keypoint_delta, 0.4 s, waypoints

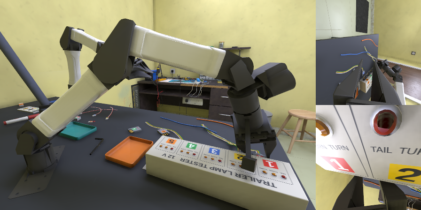R 260 251 333, 46 85 24, -84 34 41, 32. L -40 73 761, 81 52 -28, 39 -82 -41, 25. Camera 279, -1 30 96, 100 2 0

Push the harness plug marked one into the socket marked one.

R502493495498499504516494495 L500500500
